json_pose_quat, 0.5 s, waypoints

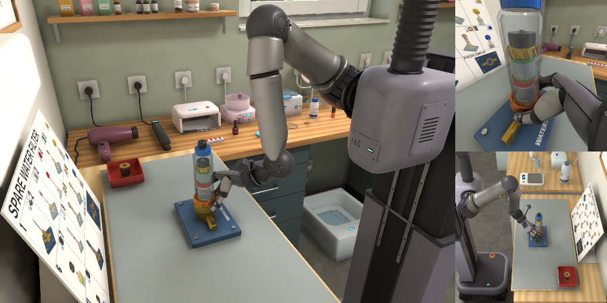R 461 -128 71, 73 11 -67, 14 -99 0, 51, tips 11 6 104, 19 70 106, 5 69 105, -8 35 47. Base. Camera 653 501 533, -33 -83 -45, -93 37 -1
{"arm": {"position": [0.461, -0.128, 0.071], "rotation": [0.028, -0.912, -0.067, -0.405], "gripper": 0.051, "thumb": [0.011, 0.006, 0.104], "index": [0.019, 0.070, 0.106], "middle": [0.005, 0.069, 0.105], "ring": [-0.008, 0.035, 0.047]}, "base": [0.000, 0.000, 0.000]}

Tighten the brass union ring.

{"arm": {"position": [0.461, -0.123, 0.070], "rotation": [-0.171, -0.832, 0.382, -0.365], "gripper": 0.037, "thumb": [0.017, 0.030, 0.101], "index": [0.019, 0.062, 0.104], "middle": [0.005, 0.060, 0.103], "ring": [-0.008, 0.035, 0.048]}}
